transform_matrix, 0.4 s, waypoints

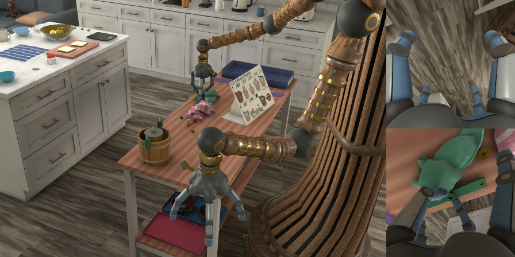R 523 -736 684, 0 0 -100, 100 -10 0, 20, tips 0 -19 180, 130 0 170, -1 21 181, -130 0 169. L 542 512 821, 0 0 -100, 0 -100 0, 195, tips 0 110 179, 110 0 179, 0 -110 179, -110 0 179. Base. Camera 615 1502 1714, -2 -87 -50, -100 1 2
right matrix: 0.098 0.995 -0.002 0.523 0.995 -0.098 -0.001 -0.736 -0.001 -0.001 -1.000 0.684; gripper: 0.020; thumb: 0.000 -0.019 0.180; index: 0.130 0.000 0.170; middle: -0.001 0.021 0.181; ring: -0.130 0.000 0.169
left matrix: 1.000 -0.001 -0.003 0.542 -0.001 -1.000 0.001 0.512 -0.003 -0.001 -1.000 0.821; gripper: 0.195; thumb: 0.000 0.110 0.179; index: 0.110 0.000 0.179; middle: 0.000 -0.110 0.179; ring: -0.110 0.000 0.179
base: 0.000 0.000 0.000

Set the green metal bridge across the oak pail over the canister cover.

right matrix: 0.099 0.995 -0.001 0.538 0.995 -0.099 0.000 -0.693 0.000 -0.001 -1.000 0.759; gripper: 0.005; thumb: 0.000 -0.003 0.172; index: 0.119 0.000 0.176; middle: 0.000 -0.003 0.168; ring: -0.118 0.000 0.176
left matrix: 1.000 0.000 -0.001 0.542 0.000 -1.000 0.000 0.512 -0.001 0.000 -1.000 0.821
